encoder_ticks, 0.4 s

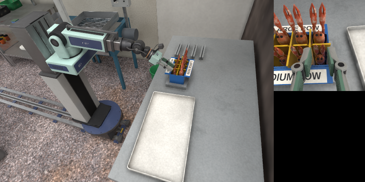R joints -7 81 21 23 -15 -23 18, 739 56 135, 85 -1 -52, -1 -100 0, 27. Torso joints 700. Base. Camera 929 -712 799, -35 59 -73, 92 37 -15
1973,2972,21,23,1873,1782,2249,27,700,0,0,2048

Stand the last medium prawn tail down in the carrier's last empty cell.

1968,3056,5,7,1904,1699,2215,48,700,0,0,2048
